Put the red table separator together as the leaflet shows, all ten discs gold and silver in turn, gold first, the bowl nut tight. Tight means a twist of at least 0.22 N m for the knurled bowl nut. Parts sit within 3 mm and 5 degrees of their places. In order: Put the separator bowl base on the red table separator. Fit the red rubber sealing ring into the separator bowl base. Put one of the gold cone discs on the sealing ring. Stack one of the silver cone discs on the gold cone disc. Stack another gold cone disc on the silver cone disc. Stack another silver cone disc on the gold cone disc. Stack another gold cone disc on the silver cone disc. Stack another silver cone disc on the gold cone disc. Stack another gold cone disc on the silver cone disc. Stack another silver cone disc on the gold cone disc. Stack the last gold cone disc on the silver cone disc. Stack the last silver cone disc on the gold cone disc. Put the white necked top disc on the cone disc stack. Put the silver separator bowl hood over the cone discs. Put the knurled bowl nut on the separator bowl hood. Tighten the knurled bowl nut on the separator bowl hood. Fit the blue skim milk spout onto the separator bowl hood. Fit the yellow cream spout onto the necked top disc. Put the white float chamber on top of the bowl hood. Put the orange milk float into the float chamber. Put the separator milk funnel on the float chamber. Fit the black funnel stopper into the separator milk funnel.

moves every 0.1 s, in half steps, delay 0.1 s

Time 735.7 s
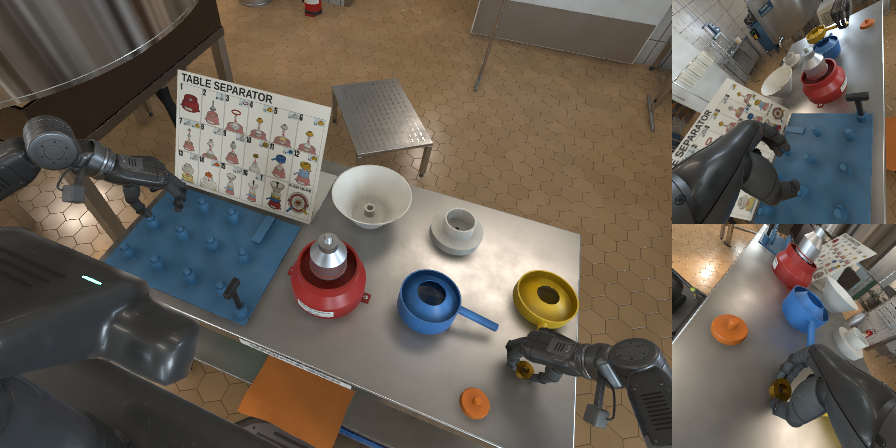C553 R597702310500600500427500568026t515525624i524565625m506567625r490540561l479540555e586619236 L414655378500600501407500463042t515482625i523425626m506425625r490460566l478461559e331621323

Rt501512498i499494499m500493498l500500498
R496486502t501511498i499495499r500501497l500501498
R493466503500496500500t501511498m500494498l500501498
R471450514502488499500t500510498i499496499m500495498
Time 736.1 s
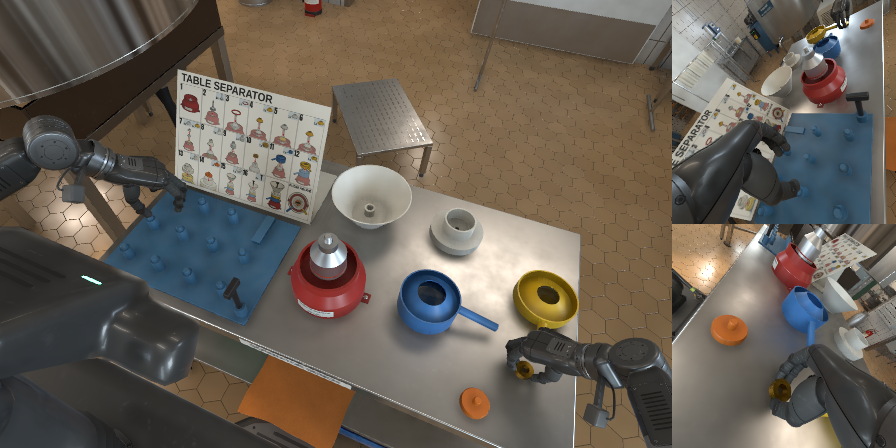C553 R597701310500600500427500568026t515524624i524565625m506567625r491540559l479540553e586619235 L414655378500600501407500463042t515482625i523425626m506425625r490460566l478461559e331621323

R439446530500476500500t500508498i499497499r499501499l500501499e502482510
R418448542500468500500e503478532
R410450545500464500500t500507498m500496499r499502500
R412450544500464500500t501509498
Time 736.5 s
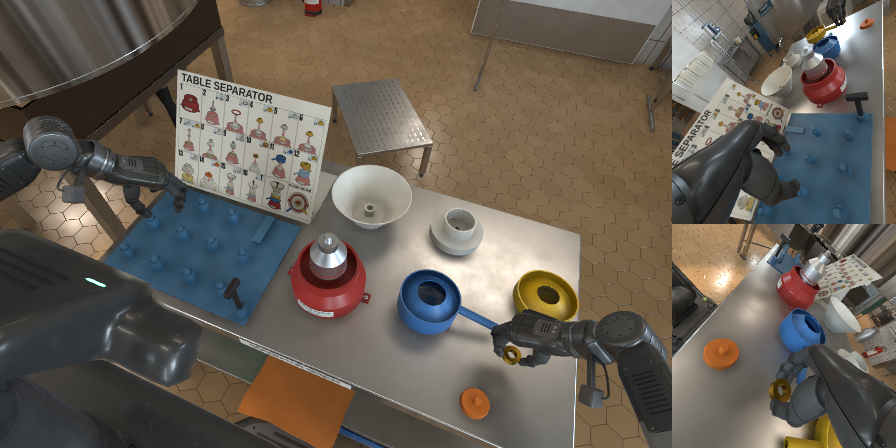C553 R586691316500600500417500556027t515524624i523565625m506567625r490542556l478542551e586615237 L414655378500600501407500463042t515482625i523425626m506425625r490460566l478461559e331621323

R410452545500464500500t501511498i500496499m500495499r500501500
R412452544500466500500t501512498i500495499m500494498
R410450545501464502500e492482564
R412450544499464503500t501511498r500500499e488478570
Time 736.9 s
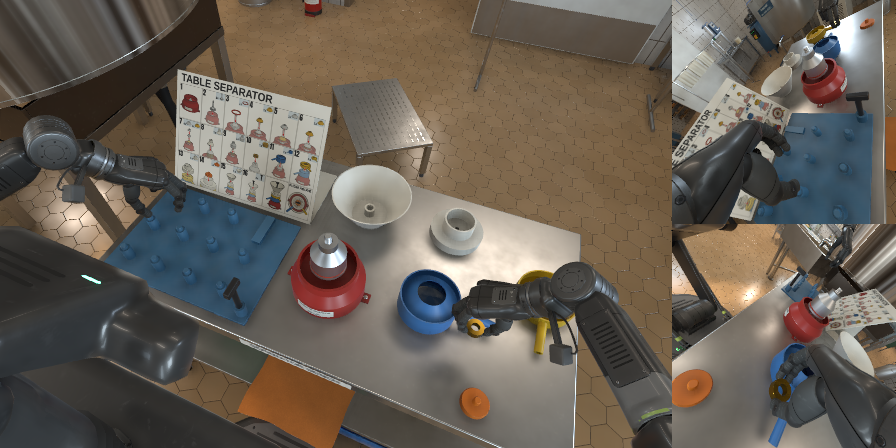C553 R567681326501600501406500533027t515525624i524565625m506567626r490543557l478542551e586613247 L414655378500600501407500463042t515482625i523425626m506425625r490460566l478461559e331621323

R412450544498464501500t500509498i499496499e484480574
R411450542500466500500t500508498m500495498e479482574
R411450542500466500500t500507498i499497499e474482576
R411450542500464500500e466480584
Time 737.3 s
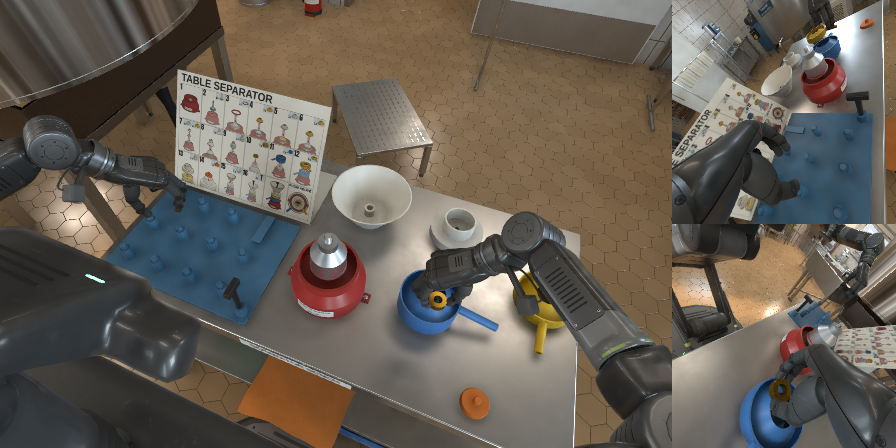C553 R548670335500600500400500507027t515524624i524565625m506567626r490543556l478542551e583608263 L413655378500600501407500463042t515482625i523425626m506425625r490460566l478461559e331621323

R413452541500464500500r500500501e460482584
R414450543501466502500t501511498i499496499m500495498e453478583
R412452544501466502500t501513497i499495499m500494498r500501500
R413452541500464500500
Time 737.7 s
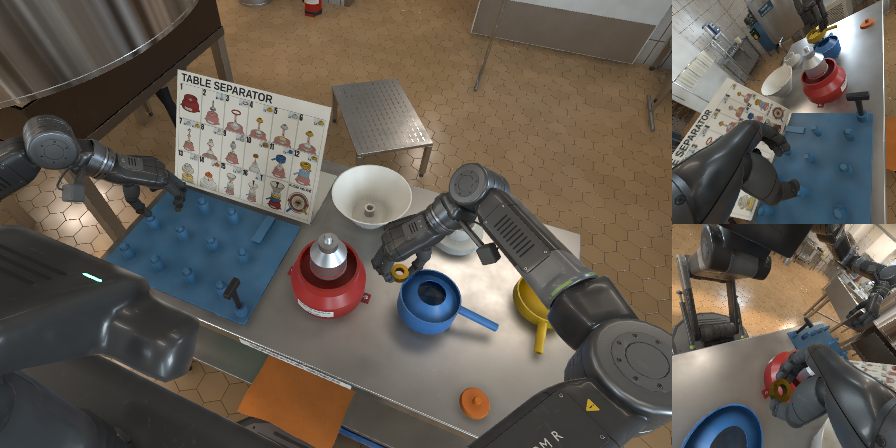C553 R530660345500600500402500481027t515524624i524565625m506567625r490543557l478542551e574604281 L413655378500600501407500463042t515482625i523425626m506425625r490460566l478461559e331621323

R411452542502464499500
R411456542502466499500e421482579
R411466542500464500500t501512498e407480578
R423482535500468500500
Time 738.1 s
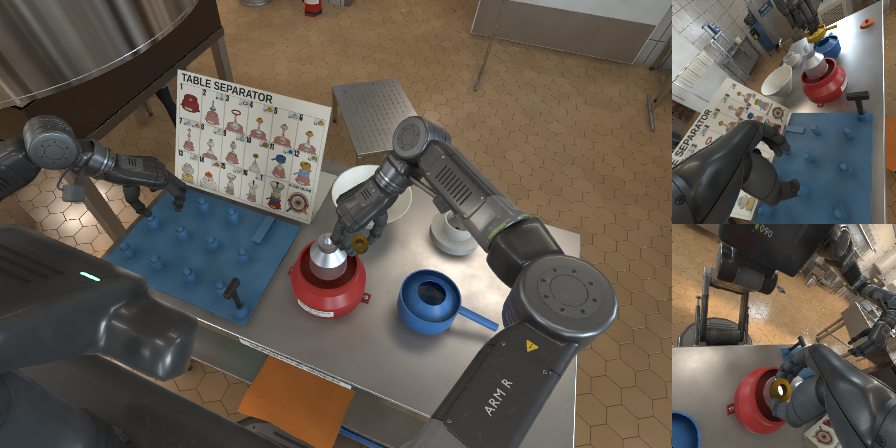C553 R511651355500600500410500456027t515525624i524565625m506567625r490543556l478542551e559601299 L413655378500600500407500463042t515482625i523425626m506425625r490460566l478461559e331621323

R445504523500478500500
R471512513501488502500t501510498r500500499
R491508504t501509498i500496499m500495498
R499500498502498499500t500508498
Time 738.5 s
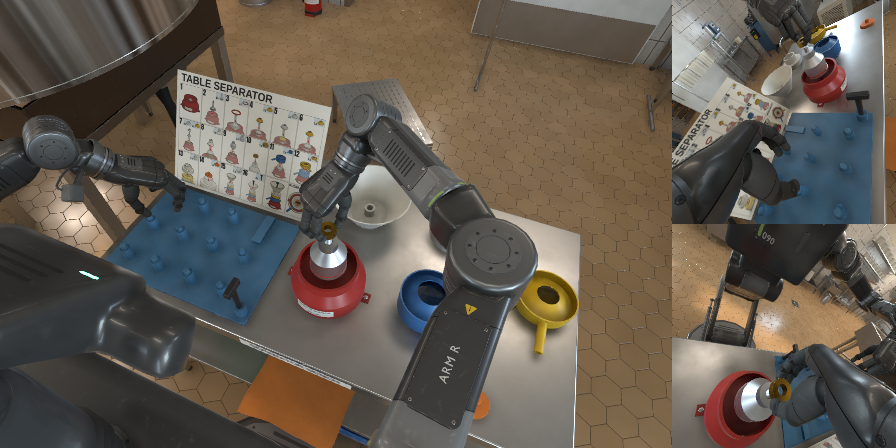C553 R498650361500600500420500441027t515525624i524565625m506567625r490543556l478542551e546601309 L413655378500600501407500463042t515482625i523425626m506425625r490460566l478461559e331621324

Ri500497499
Rt500508498m500496499
Rr500500501
Rt500510498i499496499m500495498
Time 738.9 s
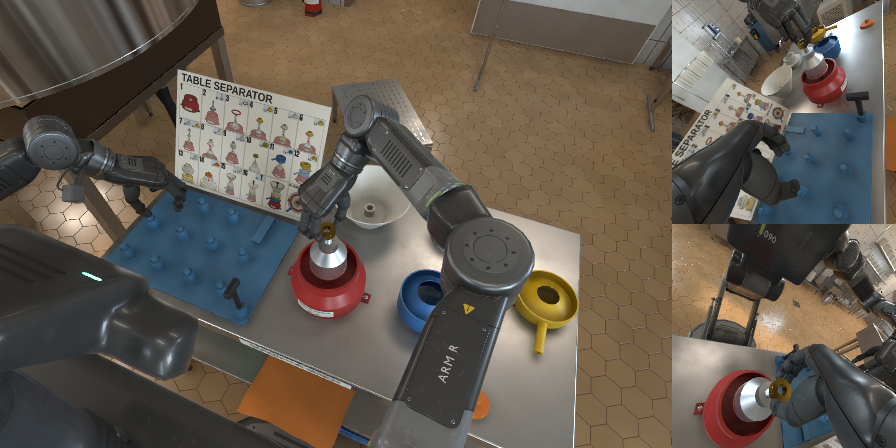C553 R498651361500600500420500440027t515524624i524565625m506567625r490543556l478542551e545601309 L413655378500600501407500463042t515482625i523425626m506425625r490460566l478461559e331621323

R505496496m500494498r499500500
Rt501511498
Rr500500499
hold
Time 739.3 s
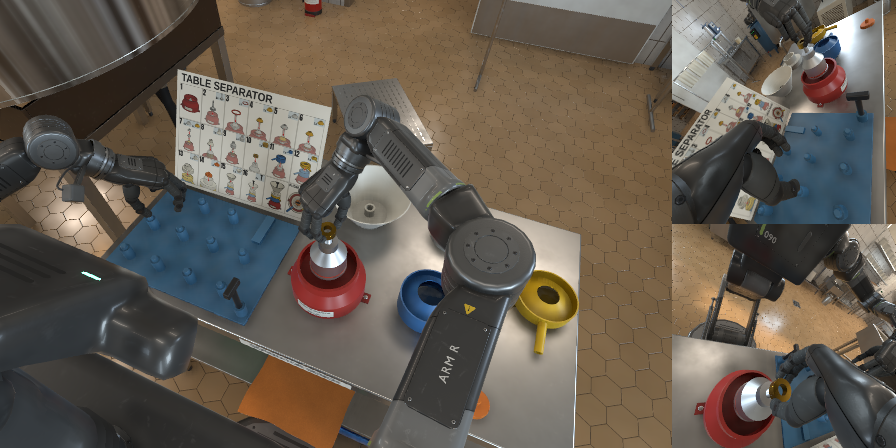C553 R498651361500600500420500440027t515525624i524565625m506567625r489543556l478542551e545601309 L413655378500600501407500463042t515482625i523425626m506425625r490460566l478461559e331621323

hold
R500504496501500502500t501509498
R499510494
R502512495
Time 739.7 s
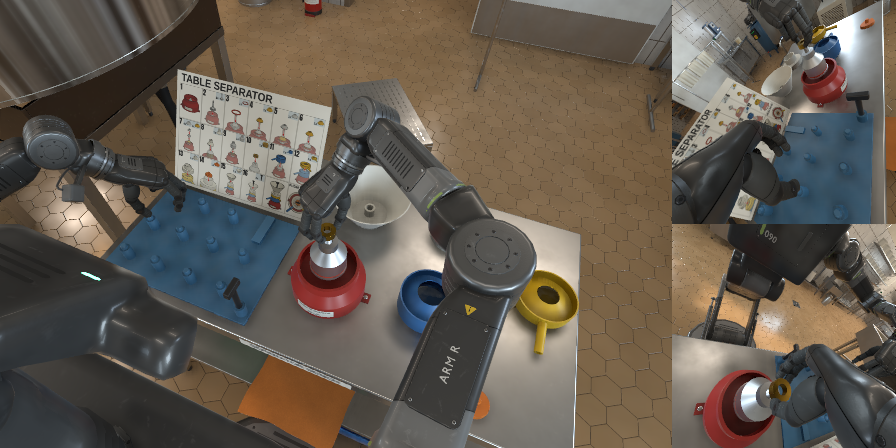C553 R498651361500600500420500440027t515525624i524565625m506567625r490543556l478542551e546601309 L413655378500600501407500463042t515482625i523425626m506425625r490460566l478461559e331621323

R503510497
R501512497
R500510496t500509498m500495498
R500506496
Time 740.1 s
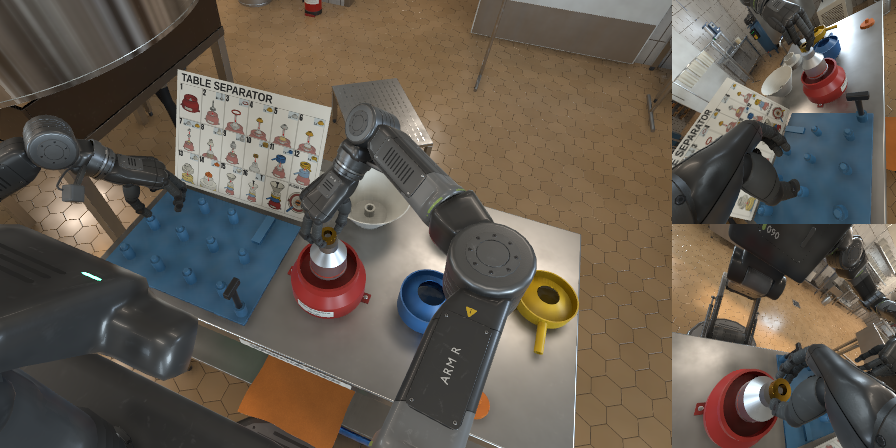C553 R498654361499600500420500440027t516524624i524565625m506567625r490543556l478542551e546603309 L413655378500600501407500463042t515482625i523425626m506425625r490460566l478461559e331621324

hold
Rt500511498
Rt500512497
Ri499496499
R499500498500502500500
R500500500499504498500t500512497m500494498
R500500500499508498500t501513497i499495499
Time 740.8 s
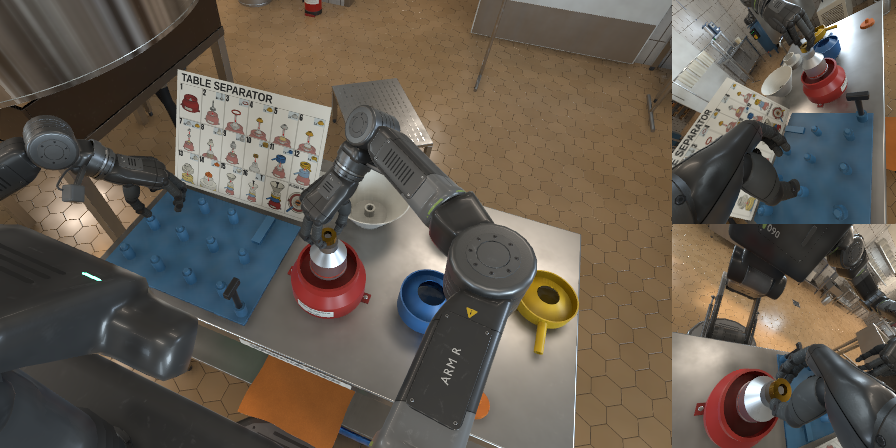C553 R498655361499600501420500440027t515524624i524565625m506567625r490543556l478542551e547604309 L413655378500600501407500463042t515482625i523425626m506425625r490460566l478461559e331621324

R500500500500516500500e508494494
R500500500501532502500
R500500500500552500500
R501502497500580500500e562482452
